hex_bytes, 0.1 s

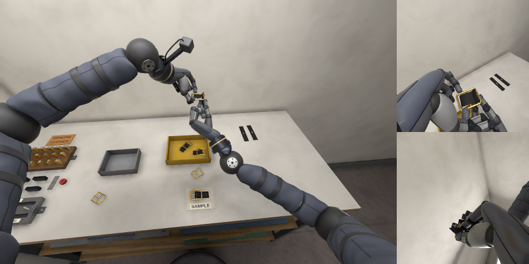R 16 319 447, 8 -56 82, -99 3 12, 0, tips 14 41 126, 16 54 126, 6 44 74, -10 40 66, -21 40 59. L -11 303 459, 46 89 -9, -14 -2 -99, 21, tips 17 -21 107, 17 -70 108, 7 -45 63, -10 -43 56, -22 -42 51. Base. Head 0 46. Camera 620, 0 72 69, 100 0 0

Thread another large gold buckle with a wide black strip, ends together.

7FE7FB8047E78097DCFFF8008008008008008008008007F38008007F38008007F3800800800800800800F0E800800800800800800800800800800800800800800800800800800800800
